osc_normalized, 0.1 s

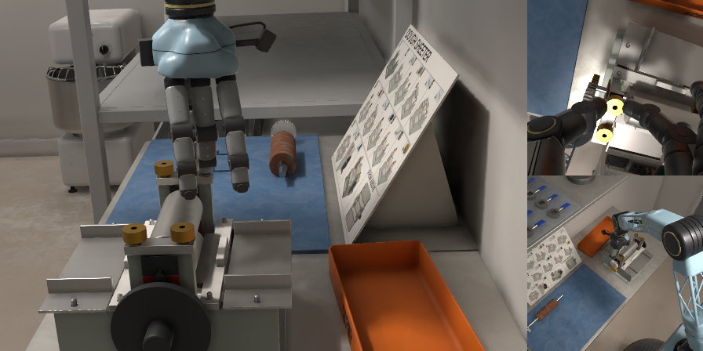R 697 -186 197, 0 1 -100, 33 -94 -1, 18, tips 0 -22 175, 30 98 175, 0 19 177, -30 94 177. Camera 892 -1083 503, -12 93 -35, 99 12 -4

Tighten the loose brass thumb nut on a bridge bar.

[0.000, 0.000, 0.000, 0.000, -0.002, -0.303, 0.96, 0.000, 0.000, 0.000, 0.000, -0.010, 0.003, 0.000, 0.000, 0.000, 0.000, 0.000, 0.000]
